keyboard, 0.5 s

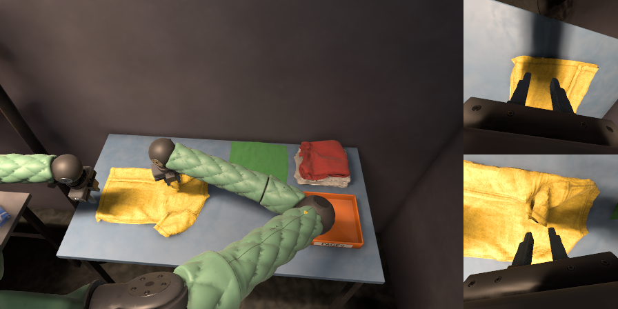R -227 995 691, -1 99 16, 95 -4 31, 28. L -505 996 632, 2 98 17, 9 -17 98, 35. Base. Camera 1097, -1 77 63, 100 1 0

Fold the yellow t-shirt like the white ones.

R> a4 f12 w21 k5 e19 j2
